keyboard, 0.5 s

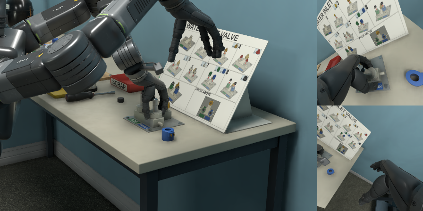R 84 282 1260, 0 100 0, 85 0 52, 96, tips 15 -12 123, 21 106 124, 4 106 125, -13 107 122, -28 104 102. L -9 519 1519, 0 100 1, -64 1 -77, 48, tips 15 -15 125, 24 -78 126, 6 -78 125, -10 -40 66, -21 -39 60. Camera 564, 0 31 95, 100 -1 0

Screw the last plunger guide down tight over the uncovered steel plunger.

L> d1 w1 e3 x14 thumb -1 -9 0 index 0 10 0 middle 0 5 0
